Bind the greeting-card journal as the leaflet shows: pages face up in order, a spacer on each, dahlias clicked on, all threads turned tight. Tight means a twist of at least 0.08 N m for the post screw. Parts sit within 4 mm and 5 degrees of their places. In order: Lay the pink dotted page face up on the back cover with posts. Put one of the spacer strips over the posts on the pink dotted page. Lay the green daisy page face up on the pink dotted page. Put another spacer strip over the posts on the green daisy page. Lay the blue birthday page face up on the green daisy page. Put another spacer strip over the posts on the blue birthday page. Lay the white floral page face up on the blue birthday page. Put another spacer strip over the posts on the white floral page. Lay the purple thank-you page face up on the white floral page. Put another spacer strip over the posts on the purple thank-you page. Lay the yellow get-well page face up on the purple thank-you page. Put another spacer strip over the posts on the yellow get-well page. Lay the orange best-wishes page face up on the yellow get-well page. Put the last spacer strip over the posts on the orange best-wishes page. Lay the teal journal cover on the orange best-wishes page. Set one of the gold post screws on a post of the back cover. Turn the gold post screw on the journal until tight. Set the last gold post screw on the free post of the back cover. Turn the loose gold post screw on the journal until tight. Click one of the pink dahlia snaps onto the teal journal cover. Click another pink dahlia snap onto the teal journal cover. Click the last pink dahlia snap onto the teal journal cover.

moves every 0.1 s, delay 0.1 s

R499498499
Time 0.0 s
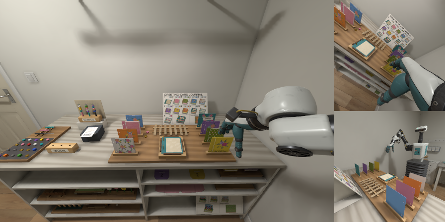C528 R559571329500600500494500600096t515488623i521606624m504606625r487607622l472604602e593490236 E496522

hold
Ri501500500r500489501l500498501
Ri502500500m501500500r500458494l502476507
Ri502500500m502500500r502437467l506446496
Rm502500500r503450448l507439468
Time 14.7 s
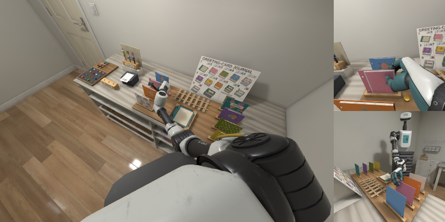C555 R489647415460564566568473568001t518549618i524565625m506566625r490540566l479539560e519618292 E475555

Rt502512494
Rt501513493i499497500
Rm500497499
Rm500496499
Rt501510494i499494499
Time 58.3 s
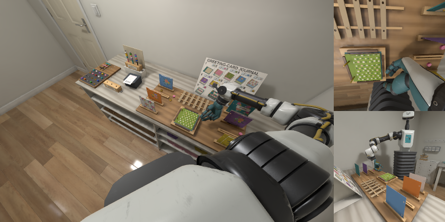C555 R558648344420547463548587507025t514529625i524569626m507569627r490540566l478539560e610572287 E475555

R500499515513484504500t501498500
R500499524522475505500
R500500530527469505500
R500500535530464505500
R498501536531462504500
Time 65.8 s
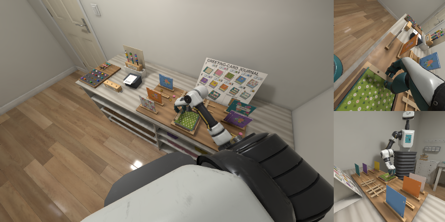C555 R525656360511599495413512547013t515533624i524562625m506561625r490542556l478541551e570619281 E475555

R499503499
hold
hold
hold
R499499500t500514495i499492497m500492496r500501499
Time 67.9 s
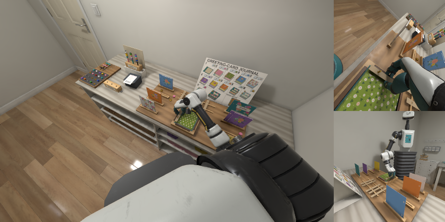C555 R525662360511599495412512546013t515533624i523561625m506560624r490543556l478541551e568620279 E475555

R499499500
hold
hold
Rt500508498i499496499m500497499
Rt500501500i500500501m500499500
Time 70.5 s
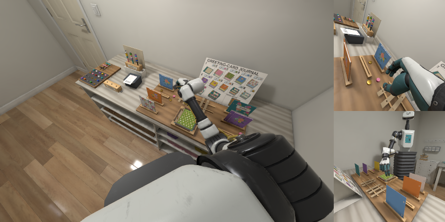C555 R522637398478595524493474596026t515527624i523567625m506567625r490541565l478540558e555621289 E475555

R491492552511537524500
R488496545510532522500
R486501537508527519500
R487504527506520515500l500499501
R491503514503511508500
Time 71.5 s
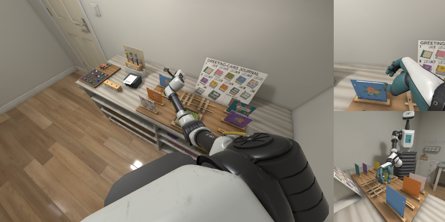C555 R517635427468574559565471570026t515527624i523567625m506567625r490540566l478539560e532615302 E475555

R498501500t500503500i500497500m500497500
R493508502501500500500
R487516504502500500500i500501500m500500501
R484521505t501507498i500499500m500498499r500500499l500501499
R484519503502499500500t500501500i500501501m500499500r500499500l501500500
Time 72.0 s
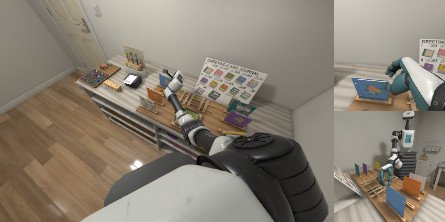C555 R514638428468573560565471570021t515529624i523565625m506565625r490540566l478539560e530614303 E475555

R485515500t500504499i500498500m500497499r500500499l501500499
R488511496t501508498i500496499m500496499r500500497l501500497
R493504496t500497501i500499500m500501501r500500501l500500501
Rm500502501r500500501l500500501
Rr500500502
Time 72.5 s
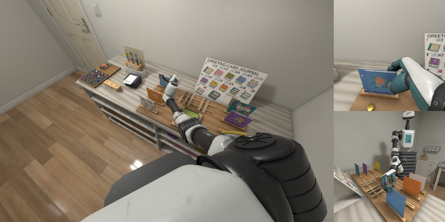C555 R508646429468572561565470570012t516536623i523563625m506563625r490540564l479539558e527612304 E475555

hold
hold
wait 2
R500496498
hold
hold
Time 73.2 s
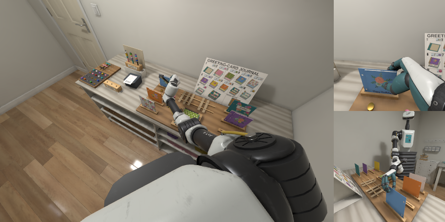C555 R508646428468572561564470570020t515529625i523565625m506565625r490540566l479539559e527613304 E475555

hold
Rt500509500
Rt503520493
Rt503520493
Rt504519492
Rt503513494
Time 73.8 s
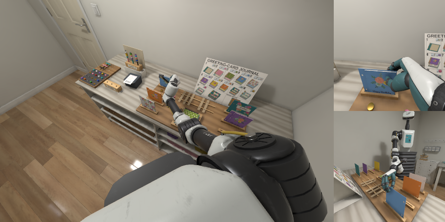C555 R508646428468572561564470570002t518548619i523565625m506565625r490540566l479539559e527613304 E475555

Rt502513494
Rt502514492
Rt501514492
Ri500496499
Rt501510494i500495499m500496499
Ri500494499
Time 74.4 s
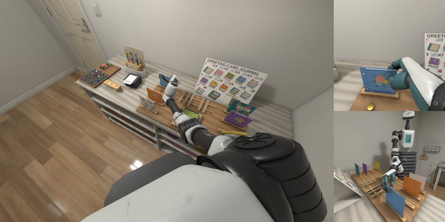C555 R508646428468572561564470570000t519556616i524569626m506568626r490540566l479539559e527613304 E475555

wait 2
R500486499
R501474498500501500500
R506466493496501503500
R513468485491502508500
R522474477485501513500
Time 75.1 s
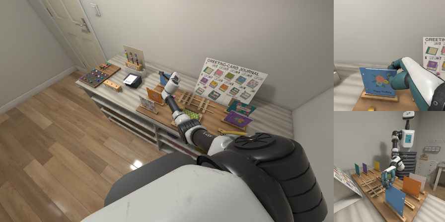C555 R509639428467573560566471570000t519556616i524569626m507568626r490540566l479539559e527613303 E475555

R527482470480500516500
R531489464475497518500
R534492459472496520500
R536495454469495519500
R536498451468495518500
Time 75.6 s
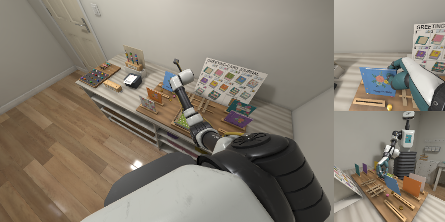C555 R521631413446577535567513573000t519556616i524569626m507568626r490540566l479539559e544616301 E475555

R536500447467495516500
R537503444466495514500
R537506442465495513500
R537510442466497512500
R536514442466499512500
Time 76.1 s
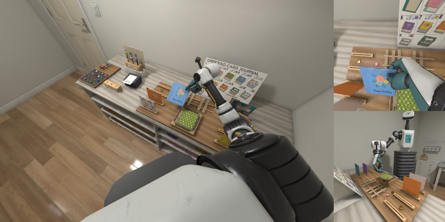C555 R536633386426566491551564557000t519556616i524569626m507568626r490540566l479539559e579604298 E475555

R535519442467500511500
R530522451472501510500
R523526462479502508500
R514527478487502505500
R506528490
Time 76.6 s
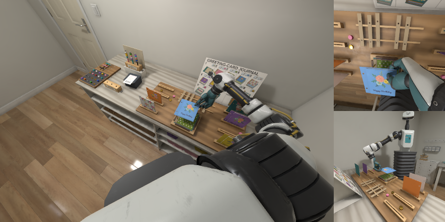C555 R549641361416541465536591520000t519556616i524569626m507568626r490540566l479539559e599589292 E475555

R501520498
R499510500
hold
hold
hold
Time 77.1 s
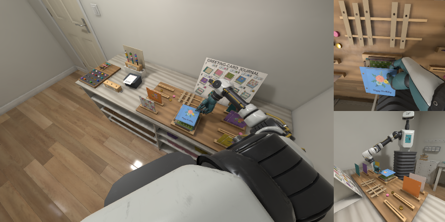C555 R551649358415537464534593515000t519556616i524569626m507568626r490540566l479539559e596594291 E475555

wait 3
R499499500
hold
hold
R499498500
hold
R499498499500501500500
R499500498500503499500
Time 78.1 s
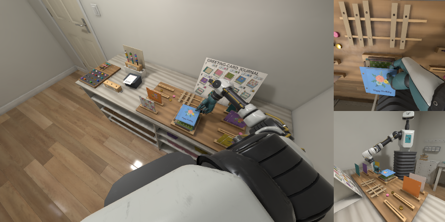C555 R551650358415538464535593515000t519556616i524569626m507568626r490540566l479539559e596594291 E475555

R499501497500503498500
R500502497
R500503498500501499500
R499504499
R499505500
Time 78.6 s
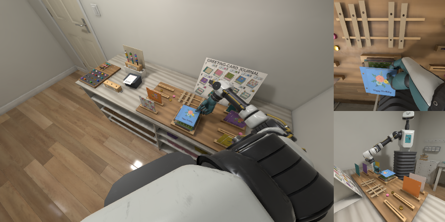C555 R551651358414539466537592513000t519556616i524569626m507568626r490540566l479539559e597594290 E475555

R499506500
R499506499
hold
hold
hold
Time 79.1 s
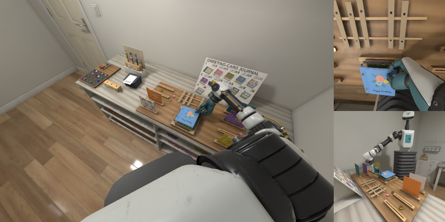C555 R551654358414539467537592513000t519556616i524569626m507568626r490540566l479539559e595596289 E475555

R498501500499500498500
R498504501497500495500
R496503501495500492500
R495500501494500490500
R496498501496500492500
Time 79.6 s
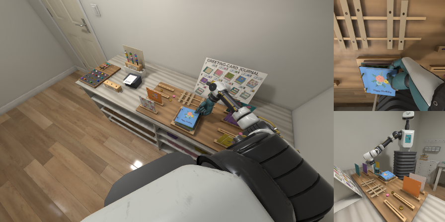C555 R550656358417543465543590509000t519556616i524569626m507568626r490540566l479539559e591599291 E475555

hold
hold
hold
hold
hold
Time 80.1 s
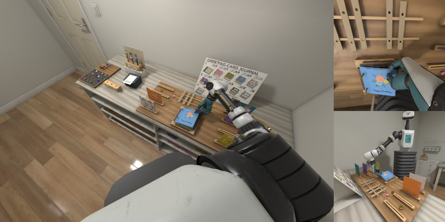C555 R550656358419547464548588507000t519556616i524569626m507568626r490540566l479539559e588602292 E475555

R499499498
hold
R499499498
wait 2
Rt498488504i500499500m500499500
Rt499488504i500499500m500499500
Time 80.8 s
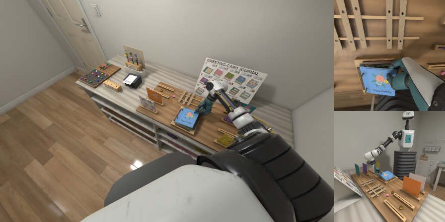C555 R550656358419547464548588507000t519556616i524569626m507568626r490540566l479539559e588602292 E475555

Rt499487504i500501500m500500499
Rt499487503i500501500m500501500
Rt498488502
Rt498493501
hold
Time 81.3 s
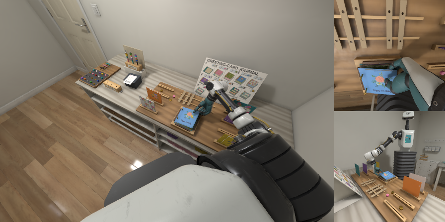C555 R550656358419547464548588507016t517538622i524569626m507569626r490540566l479539559e588602292 E475555

hold
hold
R504499491
R510499482
R514499475
R515498474
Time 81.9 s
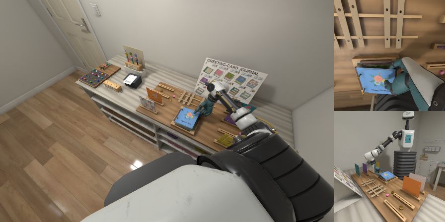C555 R552656355420547464548588507019t516535622i524569626m507569626r490540566l479539559e592600289 E475555

R513494477
R511487480
R508477485
R505472490t499497501
R502478495t499496502
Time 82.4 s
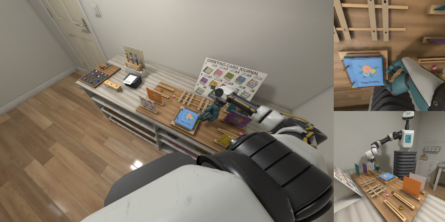C555 R557652345419547464548588507019t516535622i524569626m507569626r490540566l479539559e607581285 E475555

R500489498t499496502
Rt499497501
hold
hold
R499499507507493502500t501497500i499498499m500498499
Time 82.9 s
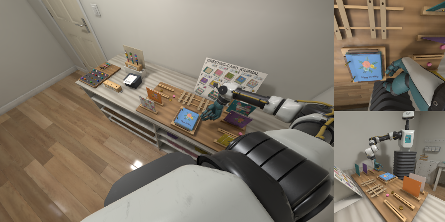C555 R558647344419547464548588507024t514530624i524569626m507569626r490540566l479539559e611569288 E475555

R498499516514484503500
R496499527522475505500
R494499533527470505500
R493500537530465505500
R492501539532463504500
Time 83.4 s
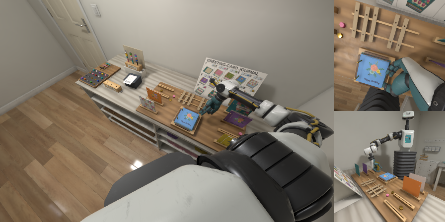C555 R558648354431555453533582547025t515527624i523567625m507567625r490540566l479539559e607580287 E475555

R491501540532462503500
R491501541532461502500
R490501540531460500500
R489502540531460499500
R489503540531460498500
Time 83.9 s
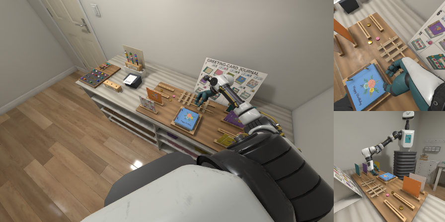C555 R555649373461578451485547587025t515527624i523567625m507567625r490540566l479539559e592596294 E475555

R489504539531460497500
R489505537530460495500
R489507537530460494500
R489513535529462494500
R490519530526466494500
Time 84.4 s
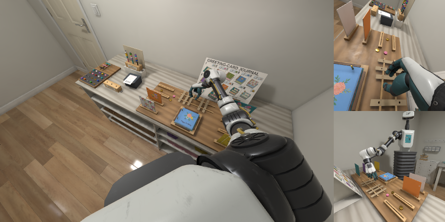C555 R552654393491597479431509571025t515527624i523567625m507567625r490540566l479539559e574601306 E475555

R494525519519477495500
R497525508510488497500
R499517500504496499500
R500505499
hold
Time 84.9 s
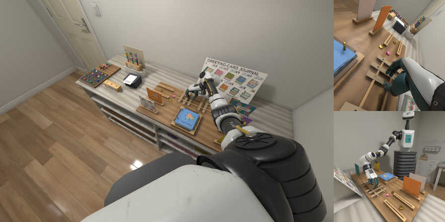C555 R551664401500600499414500551025t515527624i523567625m507567625r490540566l479539559e563600314 E475555

hold
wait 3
R499497497
hold
hold
hold
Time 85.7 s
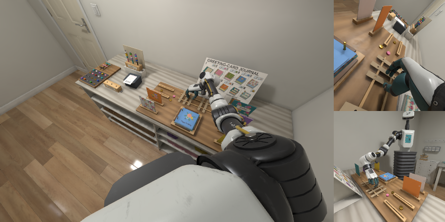C555 R551664401500600500414500551025t515527624i523567625m507567625r490540566l479539559e563600313 E475555

R502504498500499500500
R503510498500497500500
R502514498
R500512498
R500507497
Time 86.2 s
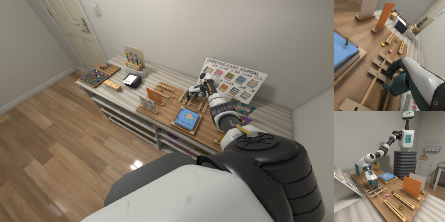C555 R552669400500600499412500548025t515527624i523567625m507567625r490540566l479539559e561599316 E475555

R500501498501500499500
hold
hold
hold
R499497498t500504500i500496500m500495500
hold
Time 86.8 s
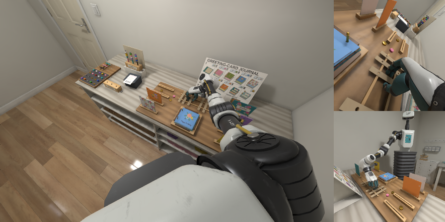C555 R552670400500600500412500548025t515527624i523567625m507567625r490540566l479539559e560598316 E475555

Ri500496500m500495500
Rt500503500i500495500m500495500
Rt500503500m500495500
Rt500499500i500495500m500499499
Rt500504499i500499499m499498498
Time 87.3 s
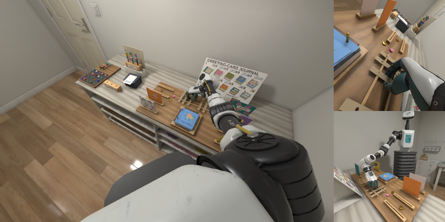C555 R552670400500600500412500548016t515530624i524561626m507560626r490540566l479539559e560599316 E475555

R499496498t501511497i499497499m499496498r500500498l500501498
R499489498t501517495i499495498m499493497r500500497l501500497
R499480497i499494498r500500497l501500497
R497473495499500500500i499492498m500492497r500500497l501500498
R493470491497501500500i499492497r500500497l500500498
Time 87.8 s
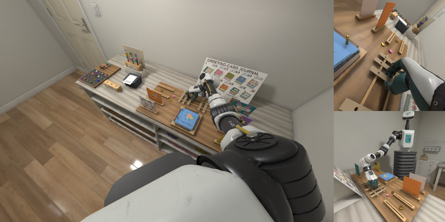C555 R552667400500600500412500548013t516532624i524561625m506560625r490540563l479539557e562600314 E475555

R489464490496504498500r500500497l500500498
R487459490495508496500r500500497l500500498
R486457492496511494500
R488460493498511494500r500501497l500501498
R492474495499508496500
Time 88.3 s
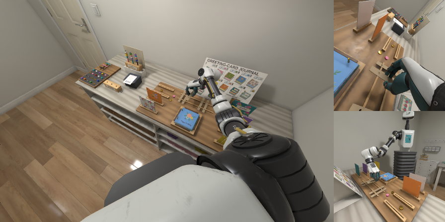C555 R547650397505600494417507556013t515532624i524560625m506559625r490540559l479539554e568603309 E475555

R497488497
Rr499501499l500501499
hold
hold
Rr500502499l500501499
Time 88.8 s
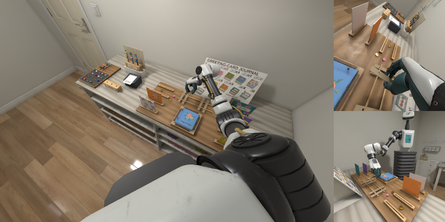C555 R546644396508599493422510561013t515532624i524560625m506559625r490541557l478541552e568603308 E475555

B499500501
B492502506
B478505514
B463508524
B451511531
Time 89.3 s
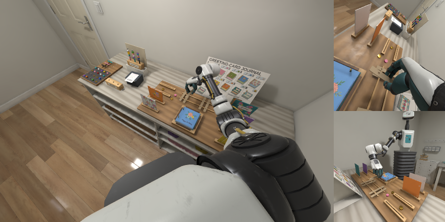C556 R546645394508599492422511561013t515532624i524560625m506559625r490543556l478542551e570603306 E475555

B444512536
B441512537
B445512536
R499501503500500500500 B454510530
B467507522
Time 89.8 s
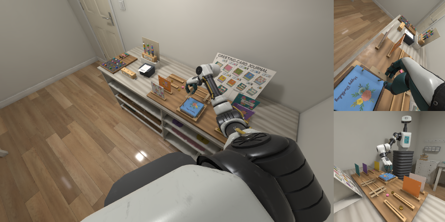C555 R546644397507599493422510561013t515532624i524560625m506559625r490543556l478542551e569603311 E475555

B482504512
hold
hold
hold
hold
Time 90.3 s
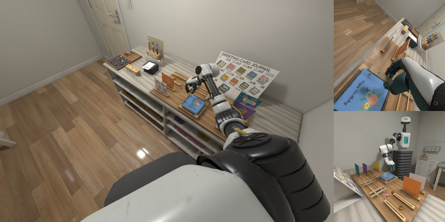C555 R545645396507599493422510561013t515532624i524560625m506559625r490543556l478542551e568603308 E475555

hold
hold
hold
hold
R498500499
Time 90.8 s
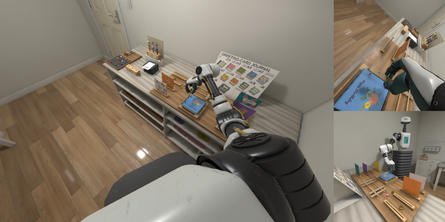C555 R545644396508599493422510561013t515532624i524560625m506559625r490543556l478542551e568604308 E475555

R495508495500503499500
R491516491499505498500
R492523491
R495523495500502499500
R499516498
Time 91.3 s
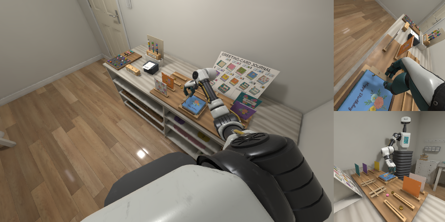C555 R543651394509599492425512564013t515532624i524560625m506559625r490543556l478542551e566607305 E475555

R499506499
hold
hold
hold
R499499499500498500500
R499501499500496500500
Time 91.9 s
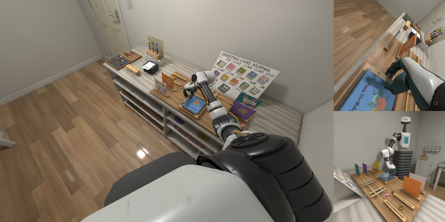C555 R543654393509599492425512565013t515532624i524560625m506559625r490543556l478542551e565608304 E475555

R499502499500496500500
R499502499
R499503499
R499503499
hold
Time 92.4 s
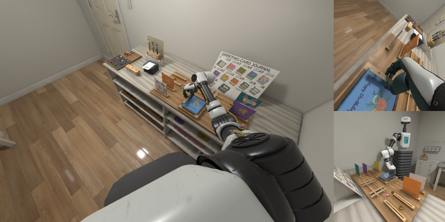C555 R543656394509599492422512562013t515532624i524560625m506559625r490543556l478542551e564608305 E475555

hold
hold
R499500499
R499501499
R499502499
R499502499
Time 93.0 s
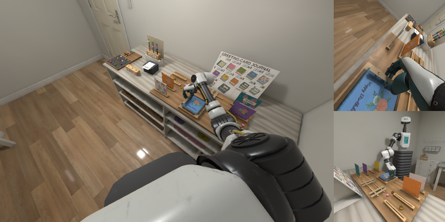C555 R543657394509599492422512562013t515532624i524560625m506559625r490543556l478542551e564608305 E475555

hold
hold
hold
R500498499501500500500
R500498500
R499498499
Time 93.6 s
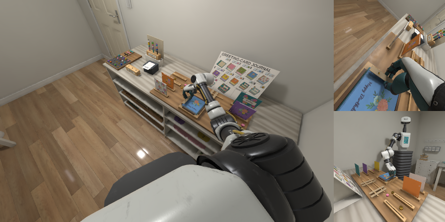C555 R543658394509599492422512562013t515531624i524560625m506559625r490543556l478542551e563608305 E475555

R498499497
R498501497
R500504499
R501505499
R500505499
